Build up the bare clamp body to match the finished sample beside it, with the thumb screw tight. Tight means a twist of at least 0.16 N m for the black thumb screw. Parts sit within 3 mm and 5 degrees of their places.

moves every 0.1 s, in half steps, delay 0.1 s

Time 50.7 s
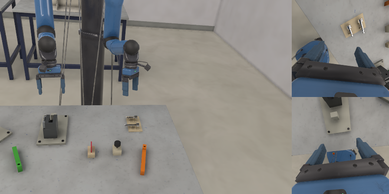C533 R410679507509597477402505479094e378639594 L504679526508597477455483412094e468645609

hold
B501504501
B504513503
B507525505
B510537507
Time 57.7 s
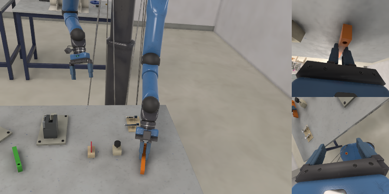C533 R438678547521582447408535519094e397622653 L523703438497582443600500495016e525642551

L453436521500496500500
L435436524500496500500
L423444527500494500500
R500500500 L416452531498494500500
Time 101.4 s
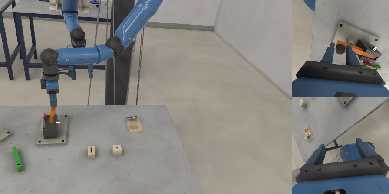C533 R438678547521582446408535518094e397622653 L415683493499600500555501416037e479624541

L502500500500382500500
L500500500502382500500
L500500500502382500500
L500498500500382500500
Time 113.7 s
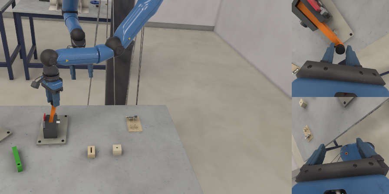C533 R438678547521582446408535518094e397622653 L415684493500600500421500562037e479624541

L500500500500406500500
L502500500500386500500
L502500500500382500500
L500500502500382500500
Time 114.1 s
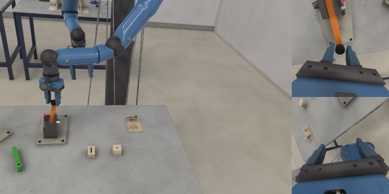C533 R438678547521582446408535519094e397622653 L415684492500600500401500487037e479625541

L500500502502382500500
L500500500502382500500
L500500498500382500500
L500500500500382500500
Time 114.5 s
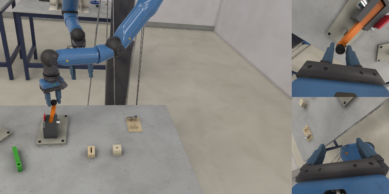C533 R438678547521582446408535518094e397622653 L415684492500600500439500421037e479624541

L500498502500382500500
L500498500502382500500
L500500500502382500500
L500500500500382500500
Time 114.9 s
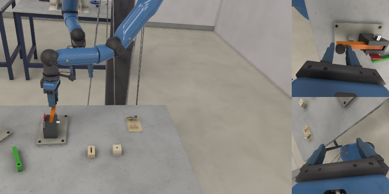C533 R438678547521582446408535518094e397622653 L415684492499600500524501403037e479624541

L500500500500382500500
L500500500502384500500
L500500500502382500500
L500498500500382500500
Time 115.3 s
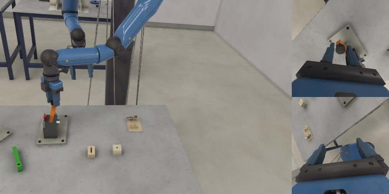C533 R438678547521582446408535519094e397622653 L415684492500600501595501469037e479624541

L500498500500382500500
L500500502500384500500
L500500500500382500500
L500500500500382500500
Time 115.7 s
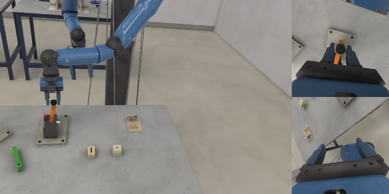C533 R438678547521582446408535519094e397622653 L415684493500600500589500545037e479625541

L502500500502382500500
L502500500502382500500
L500498500500382500500
L500498500500382500500
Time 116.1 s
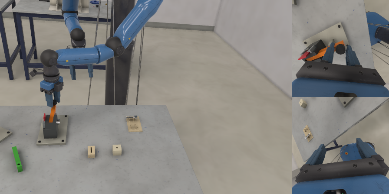C533 R438678547521582446408535519094e397622653 L415684492500600500509500600037e479624541

L500500502500390500500
L500500500500432500500
L500500500500478500500
L500500500500496500500
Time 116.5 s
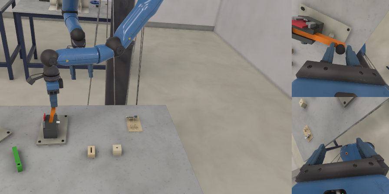C533 R438678547521582446408535518094e397622653 L415684492500600500458500591037e479624541

hold
hold
L500498500500502500481
hold
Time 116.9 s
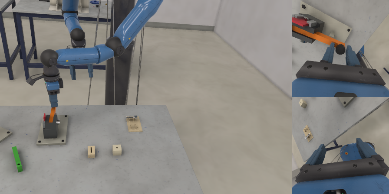C533 R438678547521582446408535519094e397622653 L415684493500600500458500591037e479624541

hold
hold
hold
hold
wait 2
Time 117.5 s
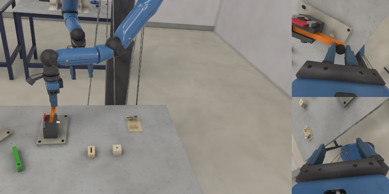C533 R438678547521582446408535519094e397622653 L415684493500600500458500591027e479624541

L500500500500508500500
L500500500500548500500
L500500500500594500500
L500500500500614500500
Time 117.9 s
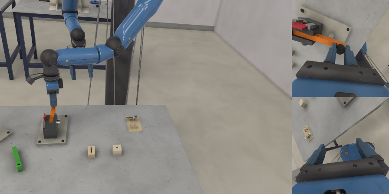C533 R438678547521582446408535518094e397622653 L415684493500600500493499600027e479624541

L500500500498618500500
L500500500498618500500
L500500500500618500500
L500500498500618500500
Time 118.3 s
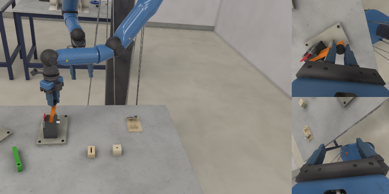C533 R438678547521582446408535518094e397622653 L415684493500600500566500575027e479624541

L500500498498618502500
L500500498498618502500
L500500498500618500500
L500500498500618500500
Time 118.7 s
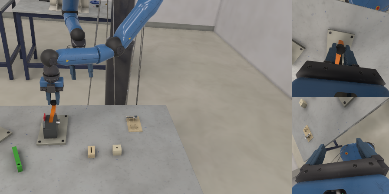C533 R438678547521582446408535518094e397622653 L415684493500600500600500496027e479624541

L500500498500618502500
L500500498500618502500
L498500498500618502500
L498500498500618502500
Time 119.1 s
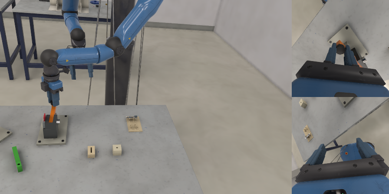C533 R438678547521582446408535518094e397622653 L416684493500600500559500419027e479624541

L498500498500618502500
L500500500500618500500
L500500500500620500500
L500500500500618500500
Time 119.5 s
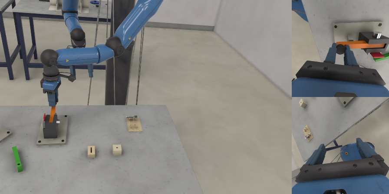C533 R438678547521582446408535518094e397622653 L415684493500600500474500404027e479625541

L500500500500618500500
L500500500502618500500
L500500500500618500500
L500500500500618502500
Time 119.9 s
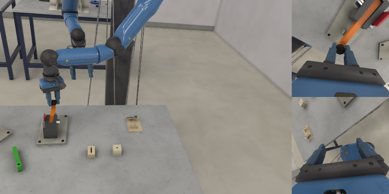C533 R438678547521582446408535518094e397622653 L415684492500600500404500471027e479624541

L500500502500618500500
L500500502500618500500
L500500500500610500510
L500500500500568500500
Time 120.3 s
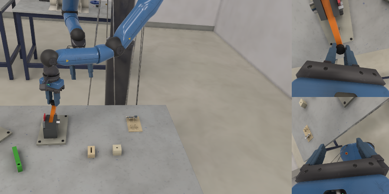C533 R438678547521582446408535519094e397622653 L415684493500600500417500555027e479625541

L500500500500524500500
hold
L500500500500492500500
L500500500500450500500
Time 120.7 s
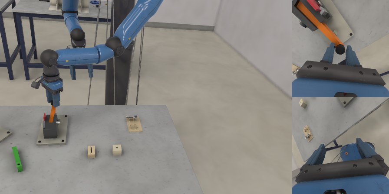C533 R438678547521582446408535519094e397622653 L415684493500600500423500563037e479624541

L500500500500406500500
L500500500500386500500
L500500500500382500500
L500498500500382500500
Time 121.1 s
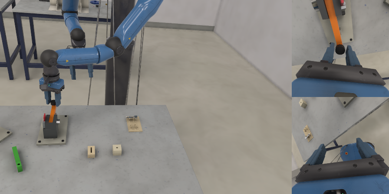C533 R438678547521582446408535518094e397622653 L415684492500600500400500499037e479624541

L500498500502382500500
L500500500502382500500
L500500500500382500500
L500500502500382500500
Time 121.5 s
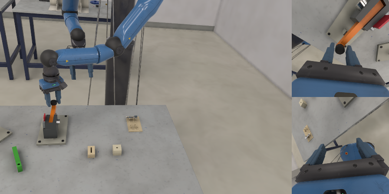C533 R438678547521582446408535519094e397622653 L415684492500600500439500421037e479624541

L500500502500382500500
L500500500500382500500
L500498500502382500500
L502498500502382500500
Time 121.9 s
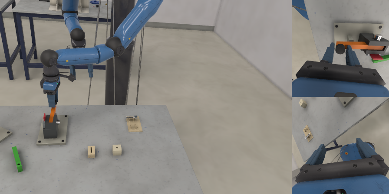C533 R438678547521582446408535518094e397622653 L415684493500600500524500403037e479624541

L502500500500390500481
L500500500500432500500
L500500500500476500500
hold
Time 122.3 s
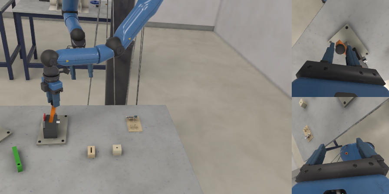C533 R438678547521582446408535519094e397622653 L415684492500600500577500437028e479625541

L500500500
hold
L500500500500508500500
L500500500500540500500
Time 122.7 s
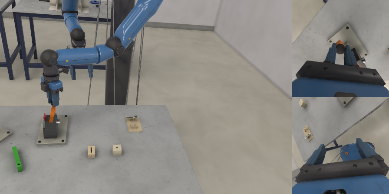C533 R438678547521582446408535518094e397622653 L415684493500600500576500435027e479624541

L500500500500574500500
L500500500500590500500
L500500500500592500500
L500500500500594502500
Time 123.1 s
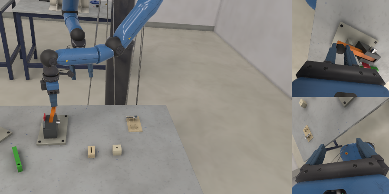C533 R438678547521582446408535518094e397622653 L415684493500600500524500403027e479624541

L500500500500594502500
L498500500500594502500
L498500500500592500500
L498500500500588500500
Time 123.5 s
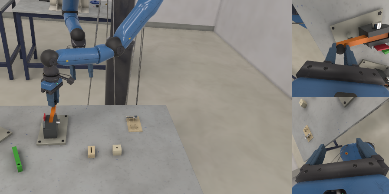C533 R438678547521582446408535518094e397622653 L415684493500600500448500415027e479624541

L500500500500582500500
L500500500500580500500
L498500500500582502500
L498500500500582502500
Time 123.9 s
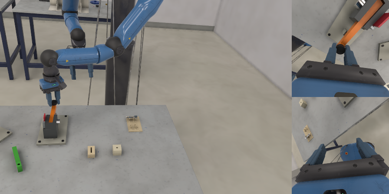C533 R438678547521582446408535518094e397622653 L415684493500600501409500460027e479624541

L500500498498582500500
L497500496498584500500
L498500498500578500500
L498500498500550502500
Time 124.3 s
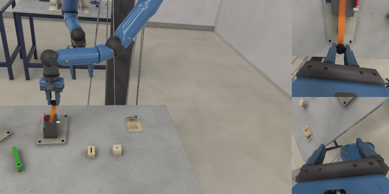C533 R438678547521582446408535518094e397622653 L416684493500600501400500510027e479624541

hold
hold
hold
hold
L498500498498502500515
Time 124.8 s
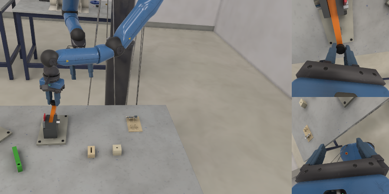C533 R438678547521582446408535518094e397622653 L416684493500600501402500517027e479624541

hold
hold
hold
hold
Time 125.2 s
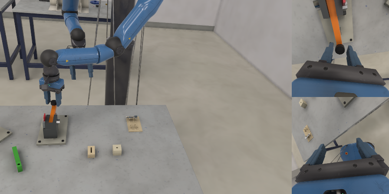C533 R438678547521582446408535519094e397622653 L415684493500600500402500518042e479624541

hold
L500496500
L500492500
L500484502500500502500
L502474502498500502500
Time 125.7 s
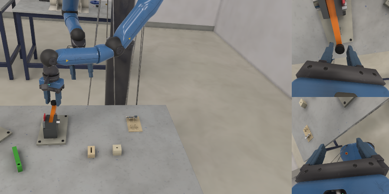C533 R438678547521582446408535519094e397622653 L415683493499600500402499518042e479625541

L507464505495500507500
L514452510490500514500
L525448519485500520500
L536446527478500528500
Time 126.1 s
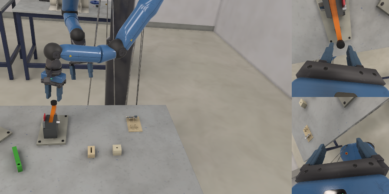C533 R438678547521582447408535518094e397622653 L417674494492599494402493519042e487632547

L545448534475500534500
L550450539473500536500
L550456537475500534500
L543466532478500528500
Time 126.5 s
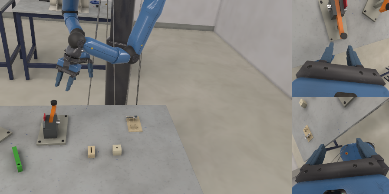C533 R438678547521582447408535518094e397622653 L427663502467591475406473522042e507643562

L532476524483500521500
L520486515490500514500
L511494508495500509500
hold
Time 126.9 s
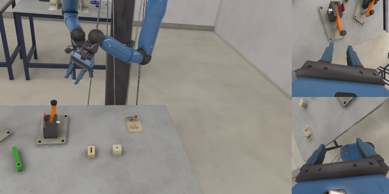C533 R438678547521582446408535518094e397622653 L434658507455582466411462526042e517645570

hold
hold
hold
hold
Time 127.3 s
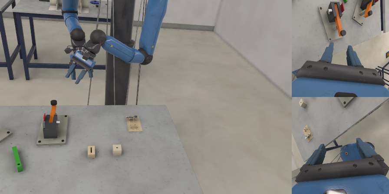C533 R438678547521582446408535518094e397622653 L434658507454582465411461526042e517645570

hold
hold
hold
hold
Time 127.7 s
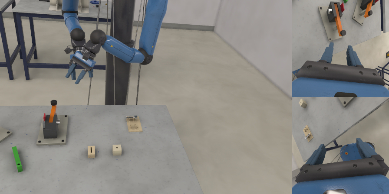C533 R438678547521582446408535518094e397622653 L434658507454582465411461526042e517645570

hold
hold
hold
hold
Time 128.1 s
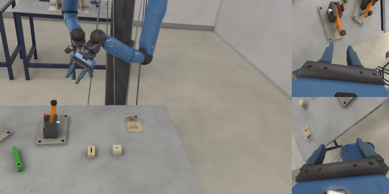C533 R438678547521582446408535518094e397622653 L434658507454582465411461526042e517645570

done
